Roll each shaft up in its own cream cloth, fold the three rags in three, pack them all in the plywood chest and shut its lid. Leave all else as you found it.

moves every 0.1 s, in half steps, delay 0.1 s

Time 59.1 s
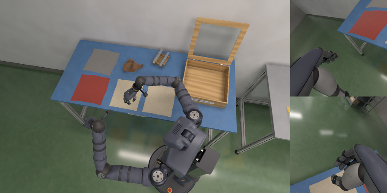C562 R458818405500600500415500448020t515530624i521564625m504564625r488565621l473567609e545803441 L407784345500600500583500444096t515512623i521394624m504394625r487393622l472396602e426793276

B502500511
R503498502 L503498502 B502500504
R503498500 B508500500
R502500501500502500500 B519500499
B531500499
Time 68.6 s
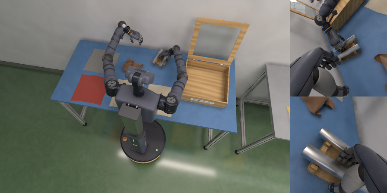C562 R534864548500600500413500550056t515511624i521582625m504582625r488583621l473585609e565816461 L467815560505598517404500527056t515489625i521418626m504417625r488417622l472415609e407805504

Rt500507500i500495500m500495500r500495500l500496500
hold
Ri500495500r500495500l500496500
Rt500504500i500495500m500496500r500495500l500496500
Rt500504500i500495500m500496500r500495500l500496500
Ri500495500m500496500r500495500l500496500
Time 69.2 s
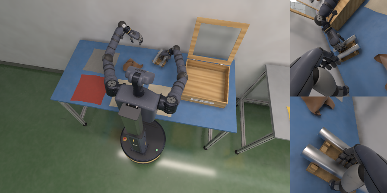C562 R534864548500600500413500550042t515519624i521575626m504576625r488576621l473579609e565816461 L467815560505598517404500527056t515489625i521418626m504417625r488417622l472415609e407805504

Rt500504500i500494500m500496500r500495500l500496500
Rt500504500i500495500m500496500r500495500l500496500
Rt500504500i500494500m500496500r500495500l500496500
Rt500504500i500494500m500496500r500495500l500496500
Rt500504500i500499500m500496500r500501500l500496500
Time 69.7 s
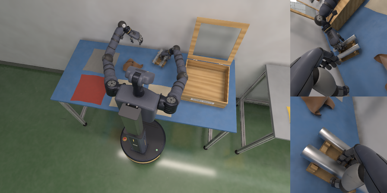C562 R534864548500600500413500550030t515524624i521568626m504570625r488569622l473573609e565816461 L467815560505598517404500527056t515489625i521418626m504417625r488417622l472415609e407805504

Rt500499500m499496501l500495500
Rt500499500m499496501l500495500
Rt500508498i500493498m500499499r500499500l500494500
Rt502524493i500486496m501495497r500497499
Rt504536486i499479494m501492496r500495499
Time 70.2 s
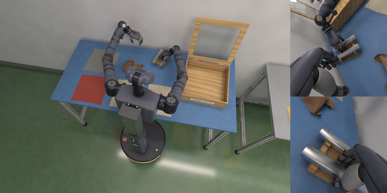C562 R534864548500600500413500550026t515526624i521566625m504567626r488570622l473566610e565816461 L467815560505598517404500527056t515489625i521418626m504417625r488417622l472415609e407805504

Rt504538484i499478493m500490496r500495499l500496499
Ri499478492
Ri499477491m500489496r500495499l501495499
R501494498l501496499
hold
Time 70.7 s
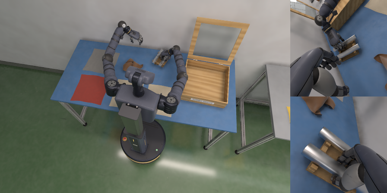C562 R534865548500600500413500549022t515529624i520565626m504566625r487567621l472565609e565816461 L467816561505598517404500527056t515489625i521418626m504417625r488417622l472415609e407805504

hold
hold
R500482500
R500468500
R500460500
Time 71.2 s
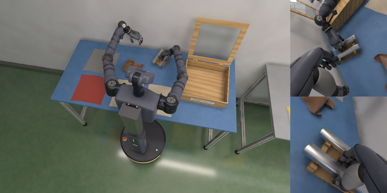C562 R534863548500600500413500550021t516529624i519565625m504565625r487566621l472564609e566815461 L467816561505598517404500527056t515489625i521418626m504417625r488417622l472415609e407805504

R500458497e512478501
R500458497
R498464499t501535484i502476491m501492497r501497499l501499500
R498478499
hold
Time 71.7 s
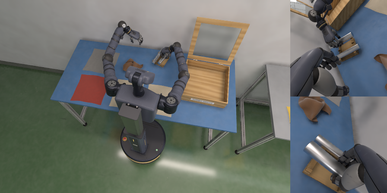C562 R534853548500600500413500550021t517529624i521565626m504565625r488566621l473564609e568811461 L467816561505598517404500527056t515489625i521418626m504417625r488417622l472415609e407805504

R500494500t500533485m500491497r500496499
Rt500518492i498491497m500495499r500493498l502495499
Rt501516493m500498500r500491497l502495499
Rt501517493i498489497m500498500
Rt501519491i498487495m500498499r501491497l502496499
